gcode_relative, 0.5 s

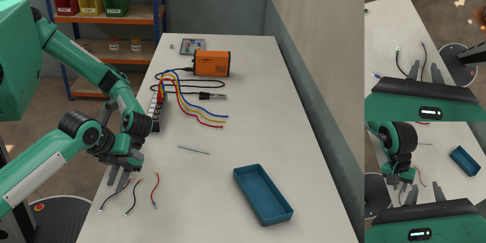R 464 -306 202, 47 41 -78, 86 -42 29, 40. L 395 -241 36, -41 -39 -82, -68 73 0, 32. Camera 529 -988 780, 9 82 -57, 99 -11 0

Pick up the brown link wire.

T2 G91 G1 X-0.4 Y-1.2 Z-12.4
